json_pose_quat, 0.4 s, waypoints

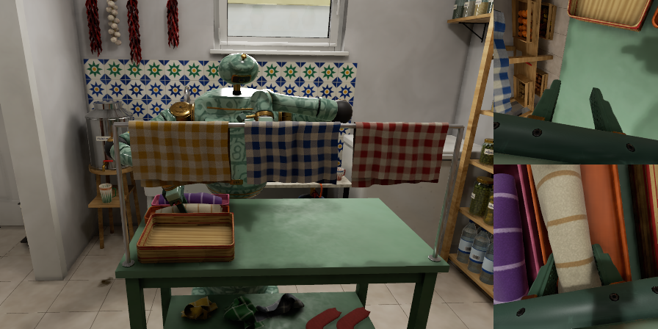R 399 -195 30, -18 36 -91, 98 7 -17, 47. L 485 92 274, 57 1 -82, -82 0 -57, 43. Base. Camera 1602 -26 596, -95 5 -30, 4 100 2
{"right": {"position": [0.399, -0.195, 0.030], "rotation": [0.195, -0.680, -0.704, -0.068], "gripper": 0.047}, "left": {"position": [0.485, 0.092, 0.274], "rotation": [0.213, -0.675, 0.675, -0.207], "gripper": 0.043}, "base": [0.000, 0.000, 0.000]}

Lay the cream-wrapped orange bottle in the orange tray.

{"right": {"position": [0.398, -0.195, 0.028], "rotation": [0.194, -0.682, -0.701, -0.069], "gripper": 0.046}, "left": {"position": [0.485, 0.092, 0.273], "rotation": [0.211, -0.676, 0.675, -0.210]}}
